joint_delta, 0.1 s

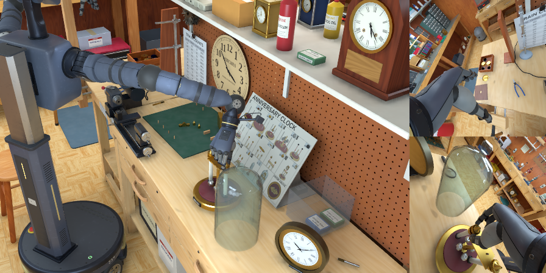R joints 46 104 -86 43 92 -88 117, 33 -852 177, 0 0 -100, -100 -5 0, 15, tips 14 25 125, 15 66 125, 7 46 63, -10 43 56, -22 42 51. L joints 110 43 -72 101 79 -98 56, 541 175 456, 0 0 -100, -100 0 0, 96, tips 15 12 123, 21 -106 124, 4 -106 125, -13 -107 122, -28 -104 102. Torso joints 714. Base. Camera -1114 -1382 1111, 74 40 -54, 48 -88 0

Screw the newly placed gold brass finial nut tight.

R502573478640467601447499t500501500i500500500m500500500r500500500l500500500 L500502501502501500500500 B500500500
